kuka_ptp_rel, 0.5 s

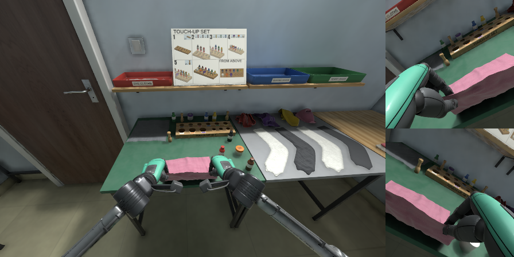R joints 18 38 -39 128 1 -64 54, 474 -75 842, 29 20 -94, 95 8 32, 0, tips 14 43 125, 16 53 126, 6 45 63, -10 43 56, -22 41 51. L joints 9 33 -32 133 -8 -69 55, 462 106 844, 33 -15 -93, -94 -8 -32, 0, tips 15 -39 125, 16 -53 126, 6 -45 63, -10 -43 56, -22 -42 51. Torso joints 231. Base. Head 0 28. Camera 153 0 1298, 81 0 -59, 0 -100 0

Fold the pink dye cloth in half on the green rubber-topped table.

R: PTP_REL {A1 13.88, A2 -6.91, A3 0.68, A4 -12.87, A5 18.74, A6 -12.08, A7 -8.54}
L: PTP_REL {A1 13.67, A2 -5.75, A3 2.92, A4 -11.09, A5 18.66, A6 -13.19, A7 -7.48}
L: GRIP(0.1)
